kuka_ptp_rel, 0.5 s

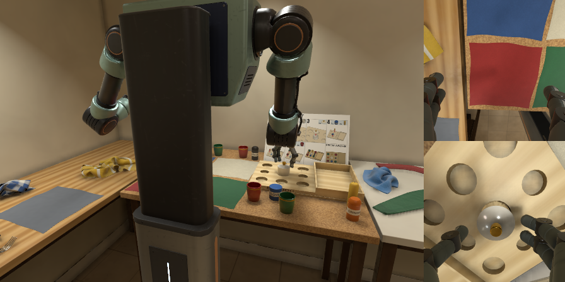R joints 22 -3 76 -3 -98 -50, 537 -214 90, 0 0 -100, 63 77 0, 69, tips 0 -44 146, 12 42 147, -12 42 147. L joints 4 38 118 43 -115 109, 406 358 223, 0 -1 -100, 0 -100 1, 126, tips 0 75 145, 12 -74 147, -12 -74 147. Torso joints 845. Base. Camera -592 -282 510, 90 34 -28, 35 -94 -2

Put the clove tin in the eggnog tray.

R: PTP_REL {A1 0.49, A2 -0.17, A3 3.93, A4 -0.19, A5 -4.43, A6 -0.17}
R: GRIP(69.6)
